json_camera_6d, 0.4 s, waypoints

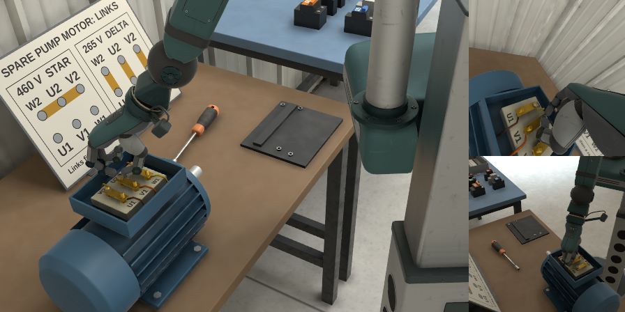R -196 35 1010, 5 81 58, -99 -1 11, 1, tips 18 34 107, 19 57 107, 6 44 69. Base. Camera 868, -6 -77 -64
{"arm": {"position": [-0.196, 0.035, 1.010], "rotation": [-0.095, 0.585, -0.806, -0.994, -0.011, 0.109], "gripper": 0.001, "thumb": [0.018, 0.034, 0.107], "index": [0.019, 0.057, 0.107], "middle": [0.006, 0.044, 0.069]}, "base": [0.000, 0.000, 0.000]}

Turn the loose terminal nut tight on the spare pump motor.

{"arm": {"position": [-0.196, 0.035, 1.011], "rotation": [-0.096, 0.584, -0.806, -0.994, -0.011, 0.110], "gripper": 0.007, "thumb": [0.018, 0.031, 0.107], "index": [0.017, 0.062, 0.108], "middle": [0.006, 0.044, 0.073]}, "base": [0.000, 0.000, 0.000]}
